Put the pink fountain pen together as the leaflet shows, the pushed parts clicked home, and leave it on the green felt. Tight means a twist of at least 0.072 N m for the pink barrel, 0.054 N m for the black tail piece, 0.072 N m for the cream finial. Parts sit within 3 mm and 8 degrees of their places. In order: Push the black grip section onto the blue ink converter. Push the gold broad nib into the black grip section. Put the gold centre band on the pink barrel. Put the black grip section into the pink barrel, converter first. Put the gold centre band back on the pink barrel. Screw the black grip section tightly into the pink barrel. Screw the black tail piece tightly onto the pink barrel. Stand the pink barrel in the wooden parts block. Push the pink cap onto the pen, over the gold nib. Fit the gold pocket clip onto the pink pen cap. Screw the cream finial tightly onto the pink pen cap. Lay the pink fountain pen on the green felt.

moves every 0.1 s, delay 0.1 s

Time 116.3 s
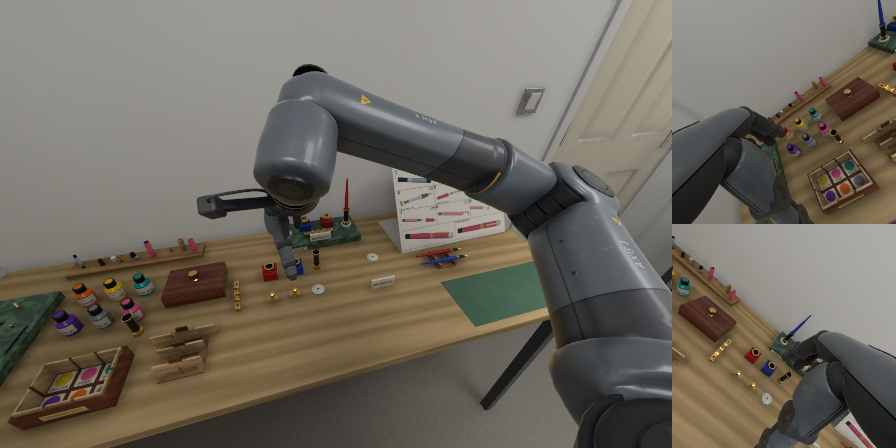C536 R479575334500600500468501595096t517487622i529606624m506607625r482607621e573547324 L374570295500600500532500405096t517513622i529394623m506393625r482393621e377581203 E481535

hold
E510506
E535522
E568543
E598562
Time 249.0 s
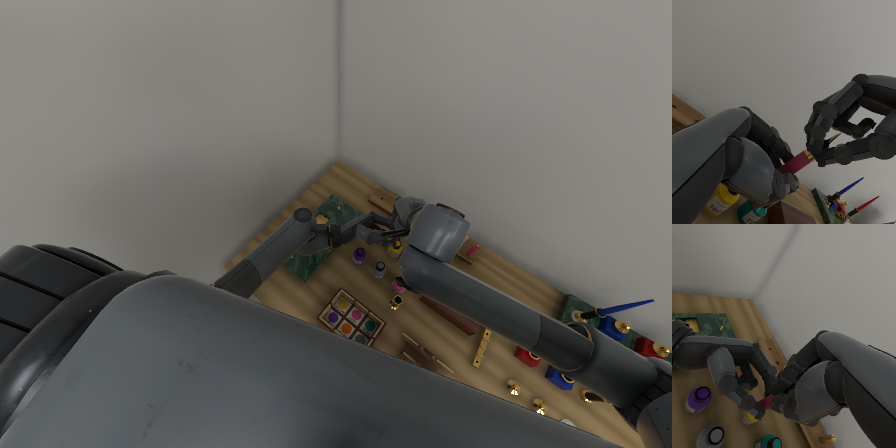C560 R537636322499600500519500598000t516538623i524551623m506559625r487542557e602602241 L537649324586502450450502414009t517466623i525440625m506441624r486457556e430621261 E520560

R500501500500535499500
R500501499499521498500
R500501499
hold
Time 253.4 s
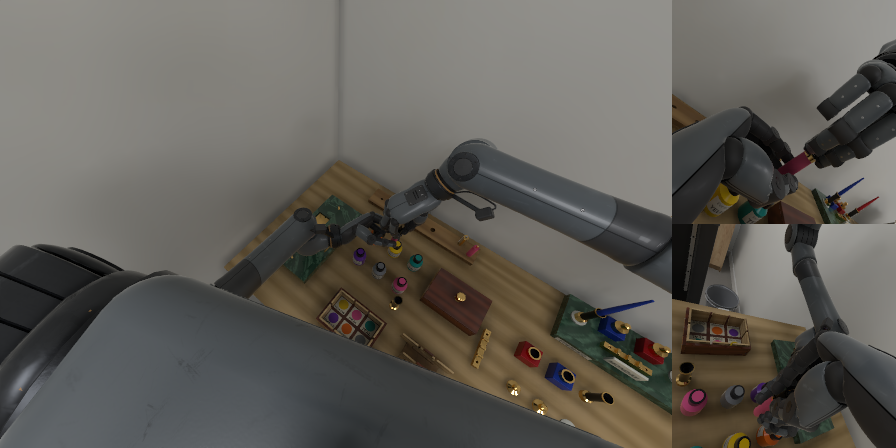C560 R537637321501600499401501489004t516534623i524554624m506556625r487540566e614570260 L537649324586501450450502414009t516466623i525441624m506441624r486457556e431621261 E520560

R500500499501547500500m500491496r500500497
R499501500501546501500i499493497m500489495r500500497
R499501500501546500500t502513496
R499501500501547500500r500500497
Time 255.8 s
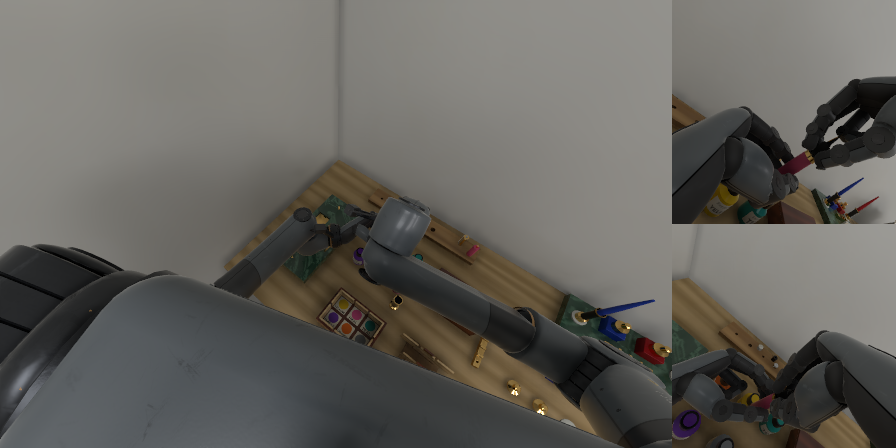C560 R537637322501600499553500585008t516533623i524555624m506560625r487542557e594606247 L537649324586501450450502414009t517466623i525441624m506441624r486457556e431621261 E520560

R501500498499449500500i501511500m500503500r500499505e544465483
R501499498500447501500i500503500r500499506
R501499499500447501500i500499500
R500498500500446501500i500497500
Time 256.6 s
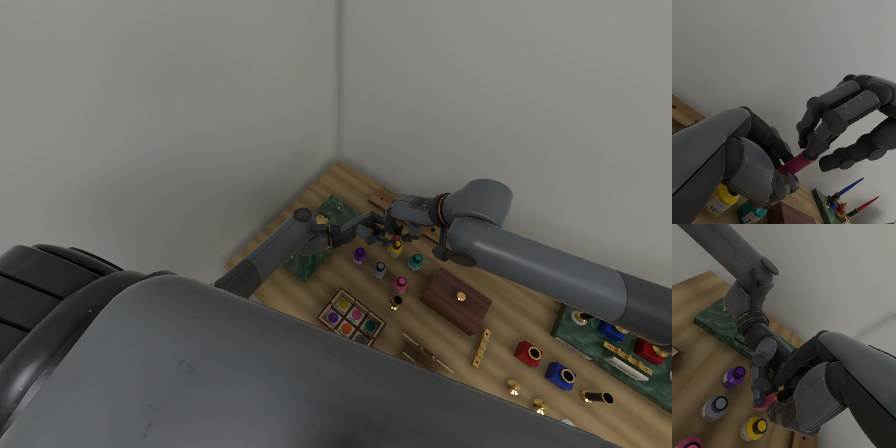C560 R537638320502600499421502561019t517529623i525564624m506564625r487540566e619573246 L537649324586501450450502414008t517466623i525441624m506441624r486457556e431621261 E520560

R500498501499455500500
R499498500499453500500
R499498500499449501500
R499498501499454501500
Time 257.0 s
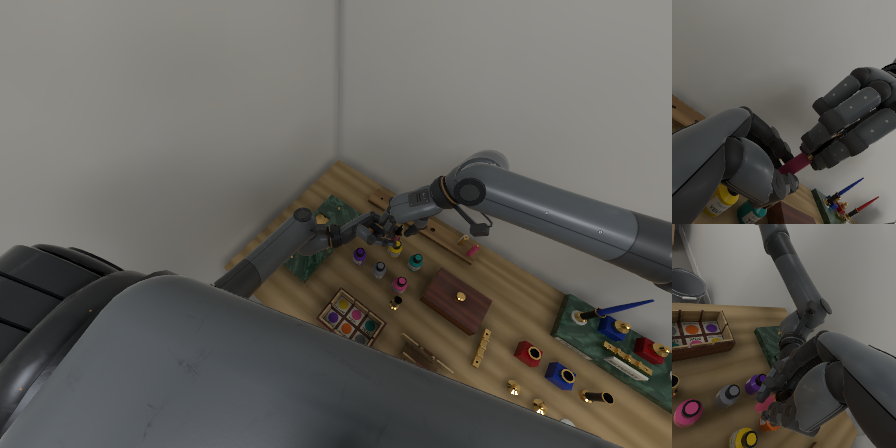C560 R538637321502600500400502498018t517529623i525564624m506564625r487540567e616566259 L537649324586501450450502414008t517466623i525441624m506441624r486457556e431621261 E520560

R498498501499464500500
R499499500499478499500
hold
hold
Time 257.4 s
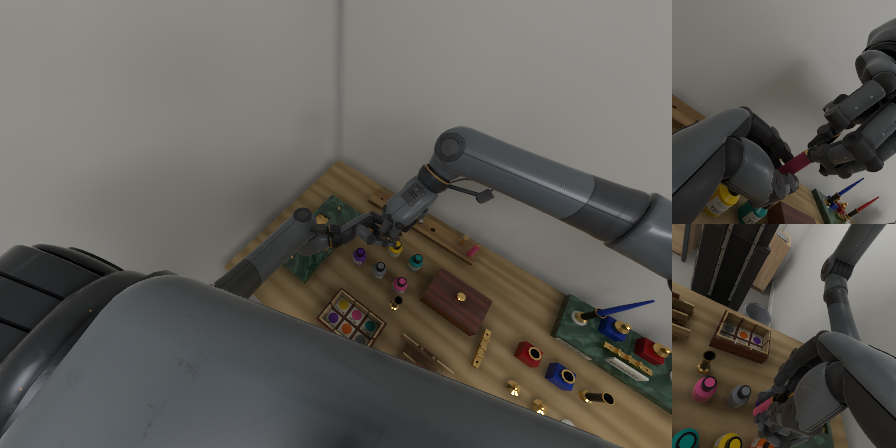C560 R538637321501600500415501447018t517529623i525564624m506564625r487540567e608568269 L537649324586501450450502414008t517466623i525441624m506441624r486457556e431621260 E520560

hold
Rm500498500
Rt500503501i500497501m500494500
R499500500500501500500
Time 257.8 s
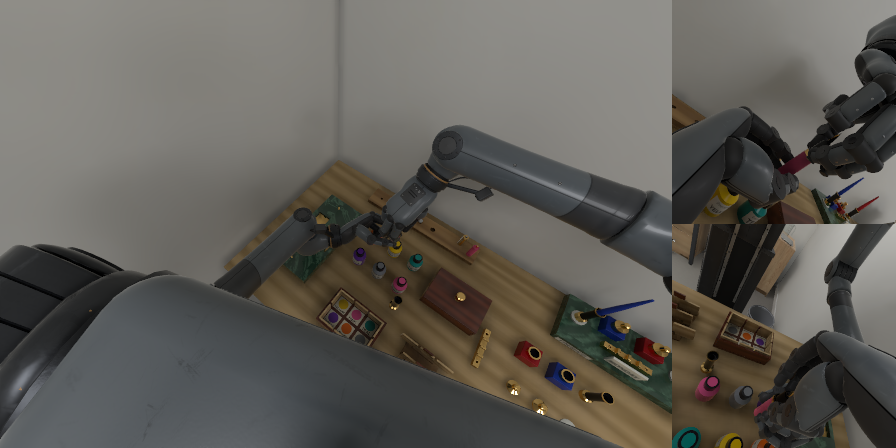C560 R538637321501600500416501446018t517529623i525564624m506564625r487540567e607568270 L537649324586501450450502414008t517466623i525441624m506441624r486457556e430621261 E520560

Rt500504500i500496500m500494499 Lt502482493i499512495m500507497
Rt500506500i499493500m500494500
R501499500500501500500t500506500m500494500
R500500500500505500500t500501500i499494500m500499500
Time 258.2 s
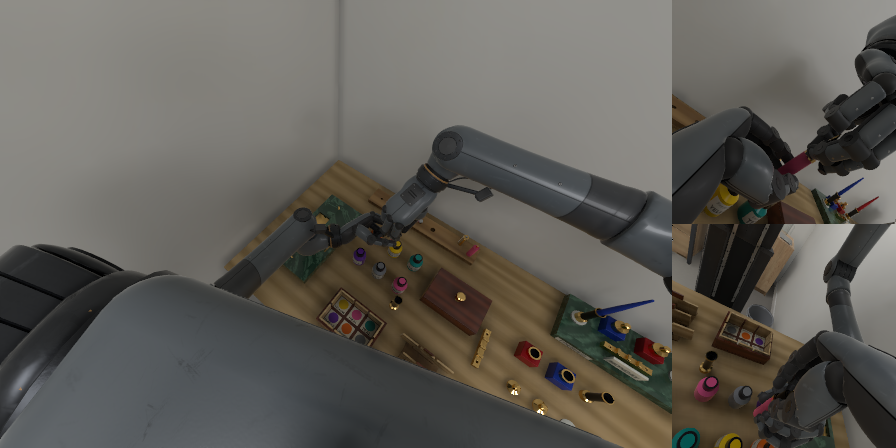C560 R537637321501600500415501447009t517533624i525560625m506557625r487540567e607568270 L537649324586501450450502414008t516466623i525441624m506441624r486457556e431621261 E520560

R500500500500511500500t500503499m500498499
R500500499500519500500t500508497i500496498m500495497r500500499e512496487
R500500499500525500500t501515495i500495497m500492496r500500497
R500500499500522501500t502516495i500494497m500491496
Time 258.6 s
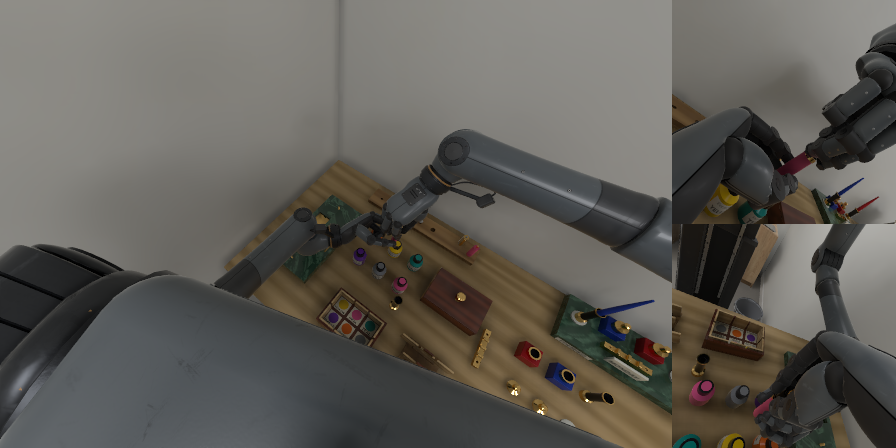C560 R537637321501600499408501462004t517534624i524554625m506556625r487540567e610567266 L537649324586501450450502414008t516466623i525441624m506441624r486457556e431621261 E520560

R500500500501516501500t502516495m500490496r500500497
R500500501501513500500m500489495r500500497
R500500500500513500500r500500497
R500500499500513500500r500500497
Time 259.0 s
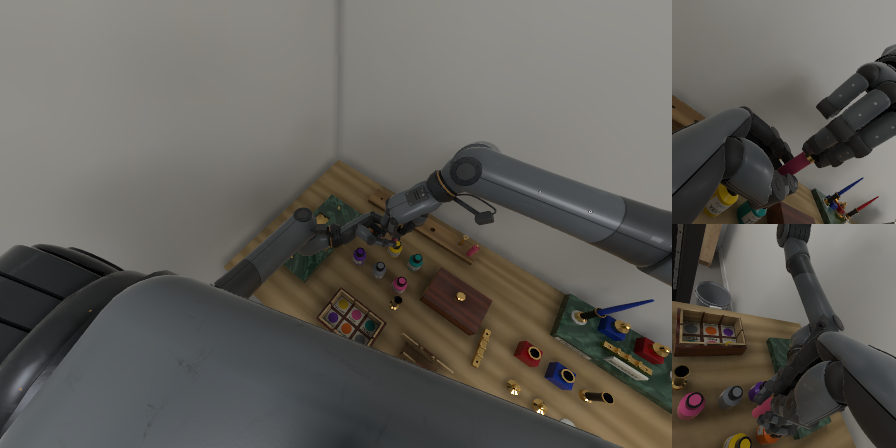C560 R537637321500600500401500488002t517537623i524554624m506557626r487540563e614567261 L537649324586501450450502414009t516466623i525441624m506441624r486457556e431621261 E520560

R501500500500514500500
R501501500500523499500m500488494r500500497
R501501500500534499500
R500501499500538500500
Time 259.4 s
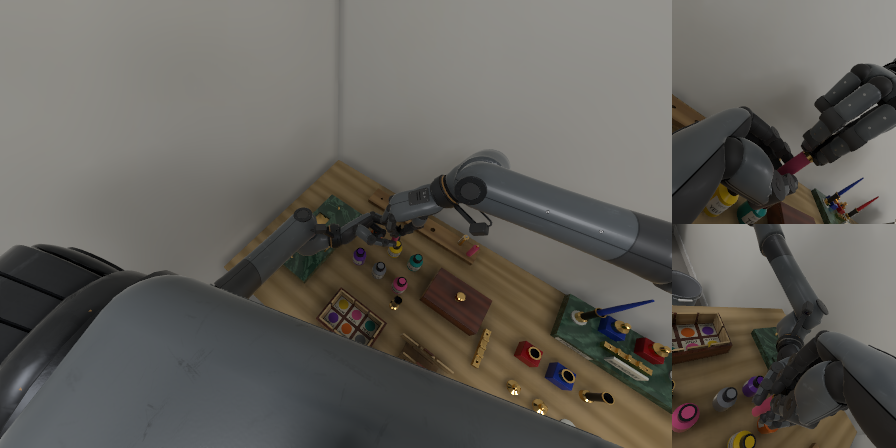C560 R537637321501600499401501515002t517537623i524553624m506557626r487540560e617566256 L537649324586501450450502414009t516466623i525441624m506441624r486457556e431621261 E520560

R500501499501537500500r500501499
R500501499501535500500
R500501500500530500500
R500501500500518500500r500501499
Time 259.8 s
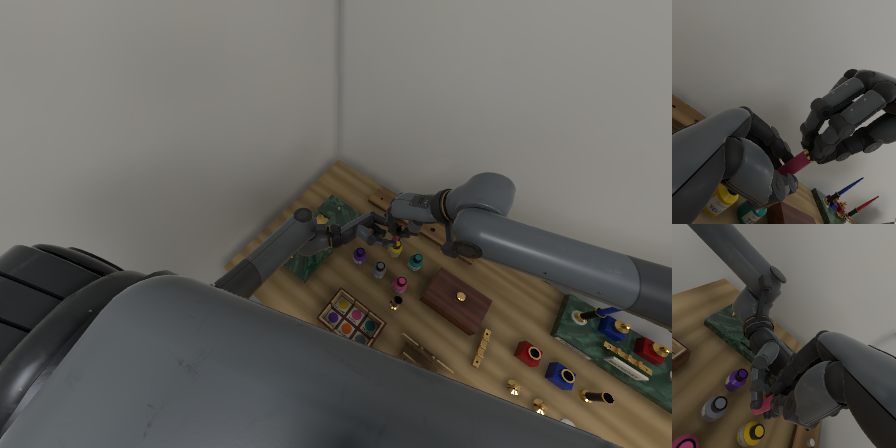C560 R537637321500600500423500564002t517537623i524553624m506557626r487541558e620571247 L537649324586501450450502414009t516466623i525441624m506441624r486457556e431621261 E520560

R500501500
R500501500500501499500
hold
hold
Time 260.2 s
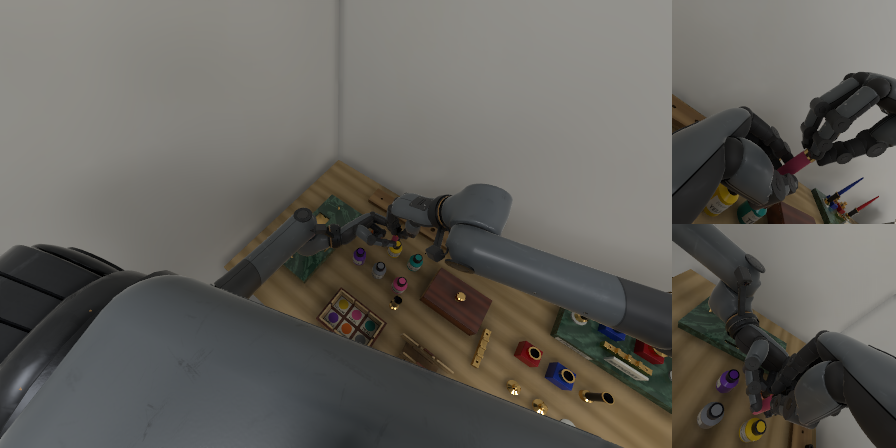C560 R537637321500600500435500576002t517537623i524553624m506557626r487542557e619575244 L537649324586501450450502414009t516466623i525441624m506441624r486457556e431621261 E520560

R501501500499513500500
R500501500499525500500
R500501499500530499500
R500501500500532499500 Lt504482494
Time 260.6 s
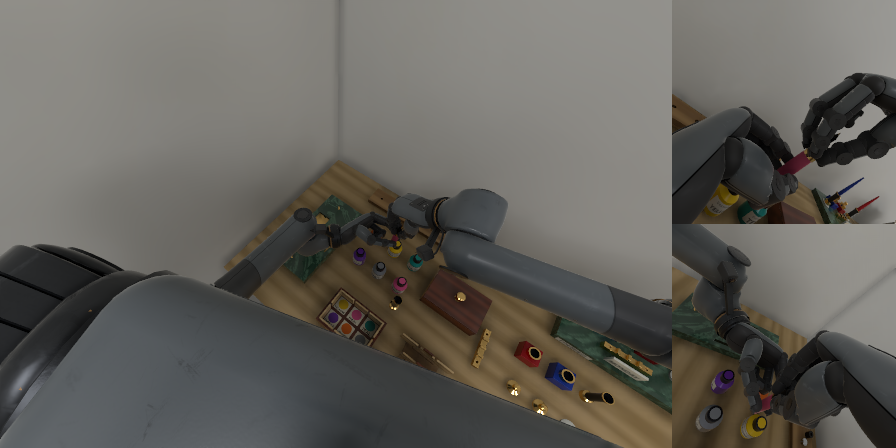C560 R537637321500600499450501586002t517537623i524553624m506557626r487542557e618580243 L537649324586501450450502414009t516466623i525441624m506441624r486457556e431621261 E520560

R500501500500533500500e483527502
R499501500500533500500i500496499m500487493r500501500
R499501500500533499500
R500501500500532499500
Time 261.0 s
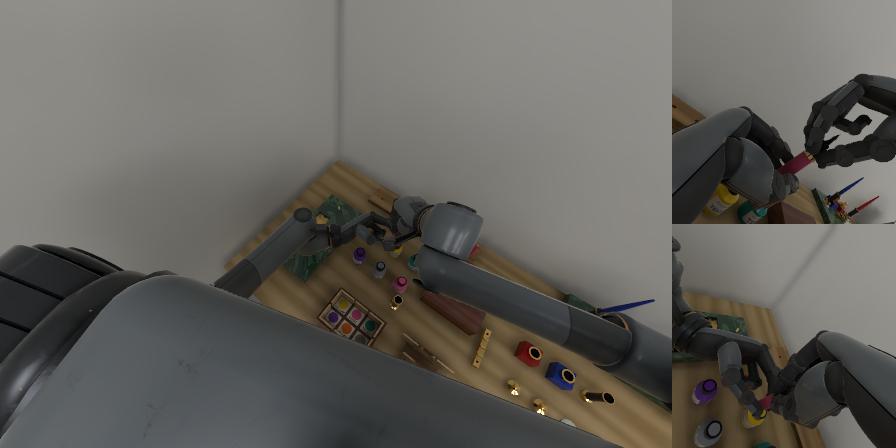C560 R537636322500600500496500600002t517537623i524553624m506557626r487542557e611592243 L537649324586502450450502414009t517467623i525441624m506442624r486457556e430621261 E520560

R499501500500532499500
R499501500500532500500e471519514
R499501500500532500500
R500501501500529499500
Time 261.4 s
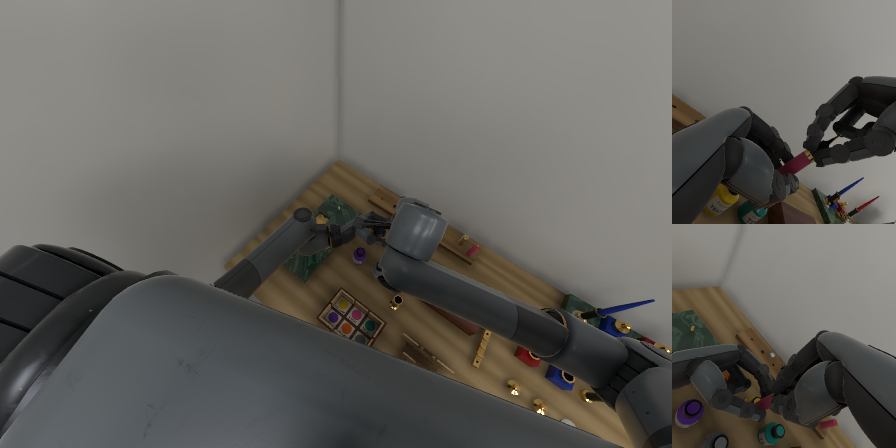C560 R537636322500600500543500590001t517537623i524553624m506556626r486543557e599602247 L537649324586502450450502414009t517467623i525441624m506442624r486457556e430621261 E520560

R500501500499518499500
hold
R500501499500501500500
hold
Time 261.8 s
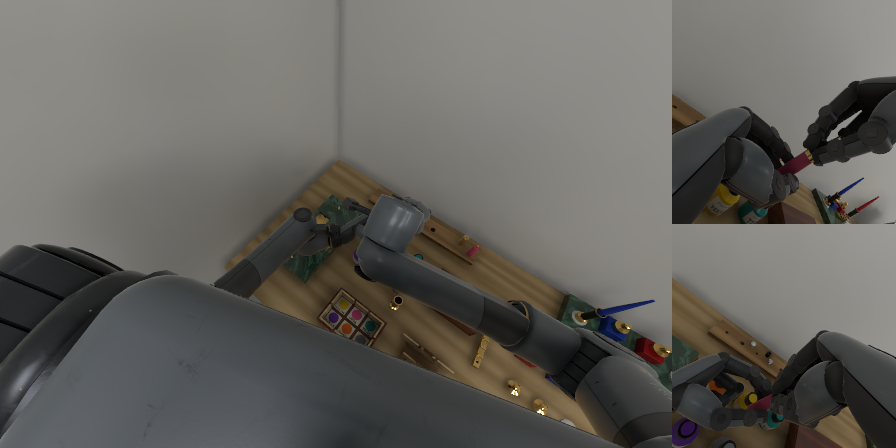C560 R537637322501600499566500575001t517537623i524553624m506556625r486543557e591606250 L537649324586501450450502414009t517467623i525441624m506442624r486457556e431621261 E520560

Rt501510497i500497499m500490495
R499501500500499500500t500504499i500499500m500497499
R499501500499497500500t500499500i500501500m500501500
R500501500499496500500t500499500i500501500m500502500
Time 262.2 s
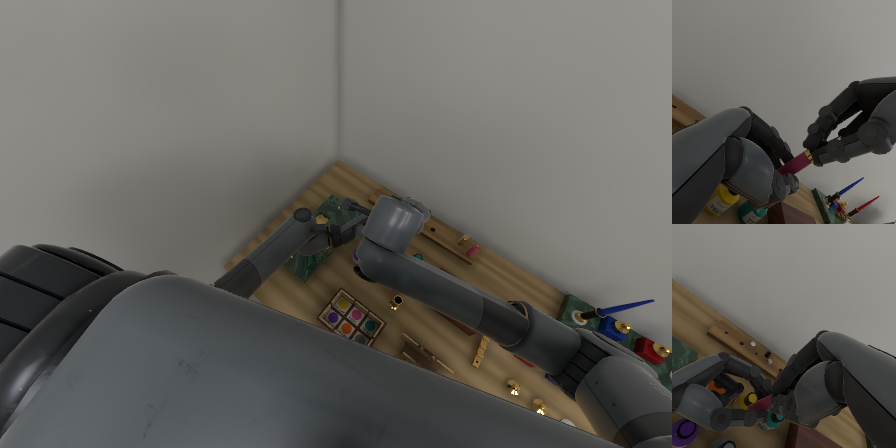C560 R537637322501600500566499575002t517536624i524553624m506556626r486543557e591606250 L537649324586502450450502414009t517467623i525441624m506442624r486457556e431621261 E520560

R500501500500495500500t500498500i500502500m500502500
R500501499500489500500t500498500i500503500m500503500
R500501499500480500500t500494500i501508500m500507500r500499501
R501501499499466500500t500494500i501510500m500509499r500499505e535477488
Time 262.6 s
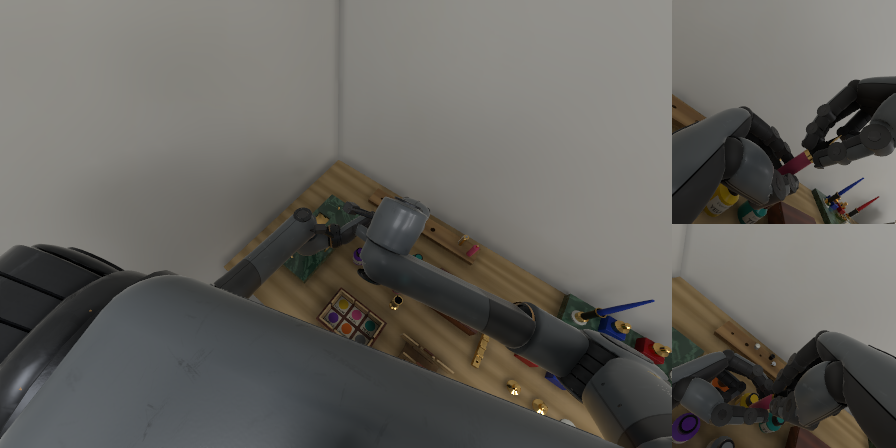C560 R537637322501600500558500582006t517534624i524555624m506558626r486543557e594605249 L537649324586501450450502414009t517467623i525441624m506442624r486457556e431621261 E520560

R501500499499453501500t500496500i501511500m500506499
R501499498499447501500t500499500i501506500m500501499r500499505
R501499498500446501500i500501501r500499505e538456488
R500498499500446501500i500498501r500499505
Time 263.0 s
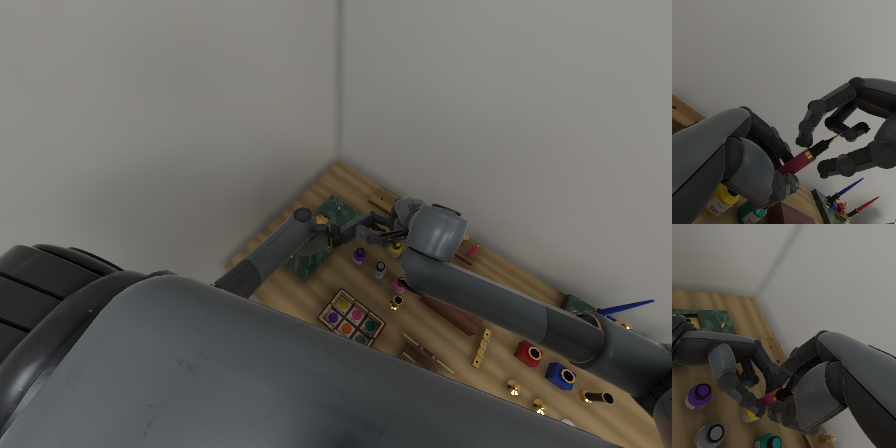C560 R537637321501600499498501600021t517529624i525566624m506566625r487541562e609593243 L537649324586501450450502414008t517467623i525441624m506442624r486457556e430621261 E520560

R500498500500447501500 Lt502481494
R501498501500451501500
R501498501499455501500
R501498501499458501500
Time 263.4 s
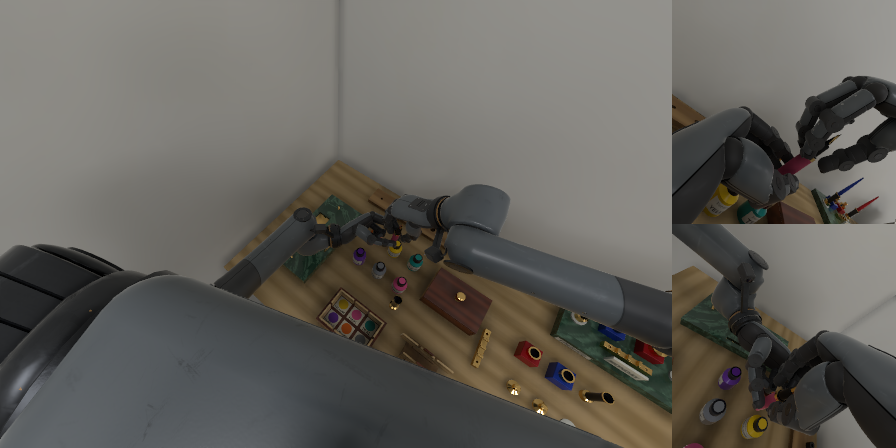C560 R537637321502600499428502569019t517529624i525565625m506565624r487540566e620573246 L537649324586501450450502414008t517466623i525441624m506442624r486457556e431621261 E520560

R501498501500458500500
R500499500500456500500
R499498500499452501500
R498498500498450501500
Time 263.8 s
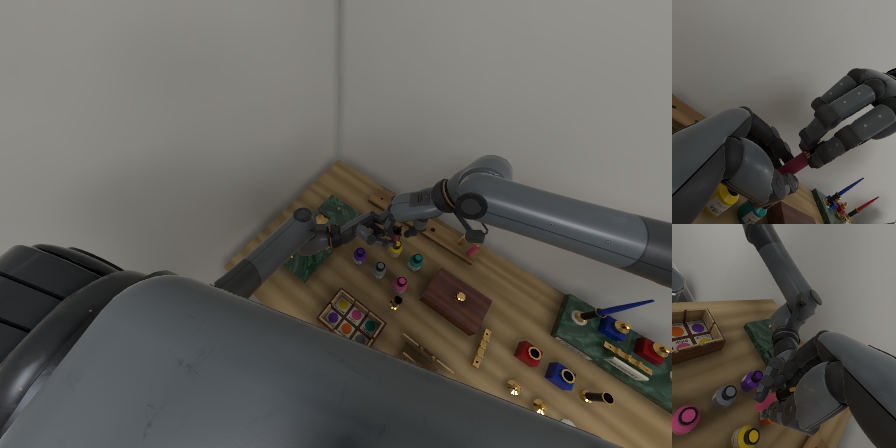C560 R538637321502600500401502512019t517529624i525564625m506565624r487540567e618562258 L537649324586501450450502414008t517466623i525441624m506442624r486457556e431621261 E520560

R498498500499456500500
R498499500499466500500
R499498500499481500500
hold
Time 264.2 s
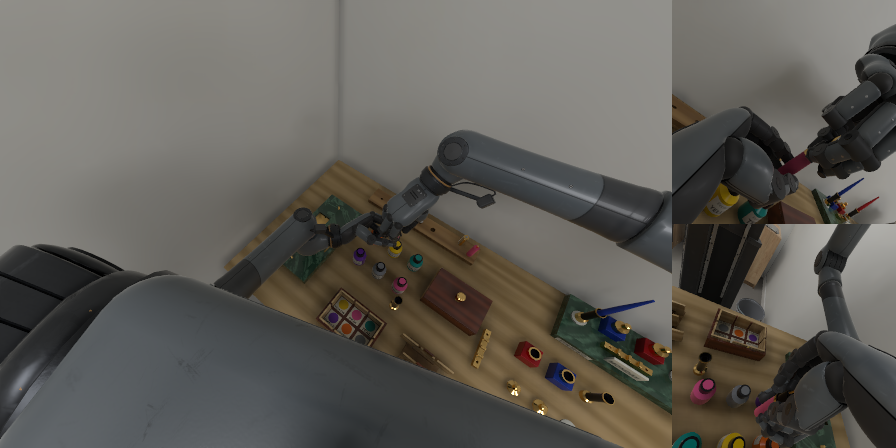C560 R538637320501600500413500450019t517529624i525564625m506565624r487540567e609565269 L537649324586501450450502414008t517466623i525441624m506442624r486457556e431621260 E520560

R500500499
R500500499500500500500
Rt500503500i500496500m500498500
Rt500505500i499494500m500495500
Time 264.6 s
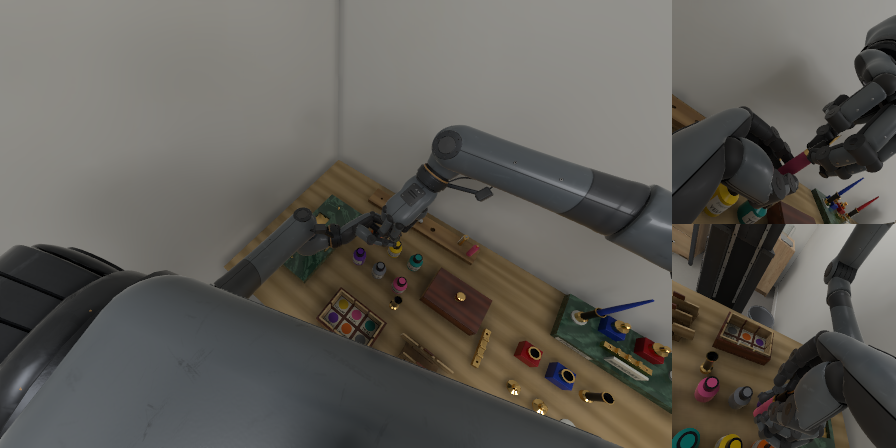C560 R537637321501600499416500446019t517529624i525564625m506565624r487540567e607566271 L537649324586501450450502414008t517466623i525441624m506442624r486457556e430621261 E520560

R500500500500501500500t500505500i499493499
R500500500t500505500i499493499m500495500
Rt500505500i499494500m500495500
Rt500501500m500495500
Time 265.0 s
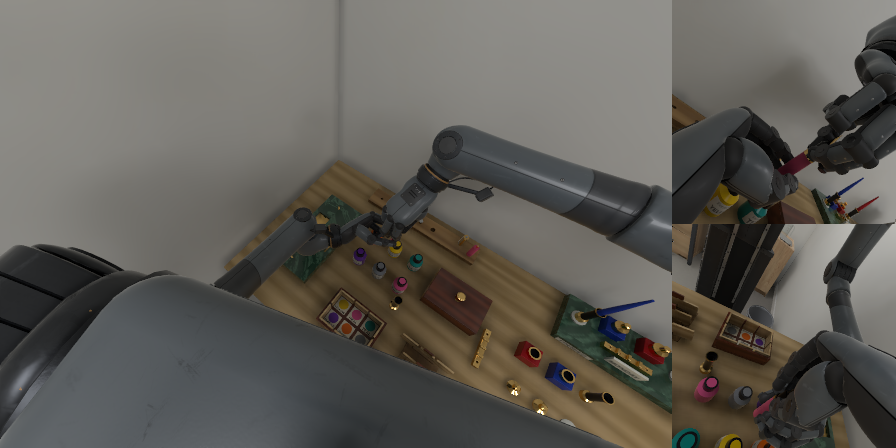C560 R538637321501600499416500446008t517534624i524557624m506560624r487540567e608566270 L537649324586501450450502414008t516466623i525441624m506441624r486457556e431621261 E520560

R500500500500502500500t500501500i500497500m500499500
R500500500500505500500t501507498i500498499m500498499r500500499
R500500500500510500500t501514495i500496497m500496497r500500497
R500500500500517500500t502517494i500495497m500493496
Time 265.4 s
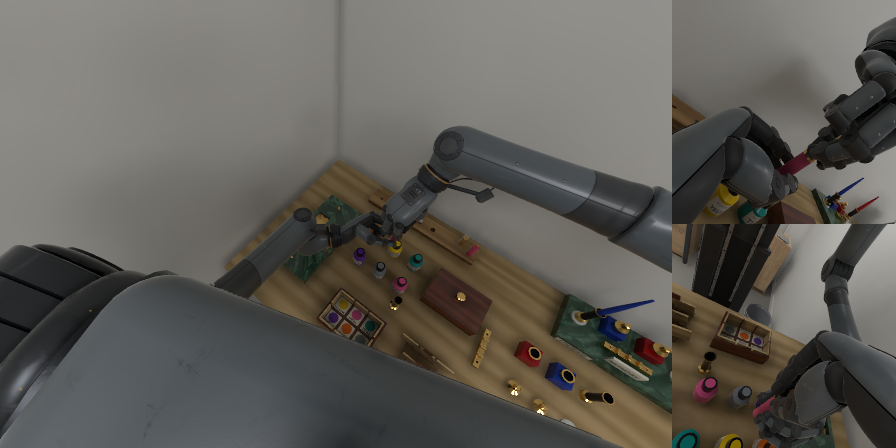C560 R538637321501600499414500449004t517535624i524553625m506558625r487540566e608566270 L537649324586501450450502414008t516466623i525442624m506441624r486457556e431621261 E520560

R500500499501522500500t501512496i500496498m500493497r500500497e513494486
R500500499501516500500t501509498i500498500r500500497
R500500500500507500500t501509497m500491496
R500500500500506500500t501509497m500492496r500500497
